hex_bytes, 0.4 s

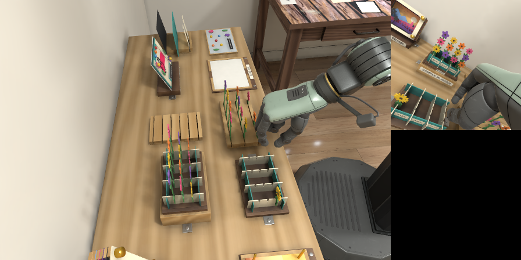R 156 522 412, -12 99 0, -99 -12 12, 3, tips 20 40 148, 21 72 150, 8 52 88, -13 48 79. Base. Camera 658, -4 75 66, 100 6 0

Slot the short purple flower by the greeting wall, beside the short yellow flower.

3928AF8FB8137F2839F8C8008008008008008008037FE80F800800800800800800
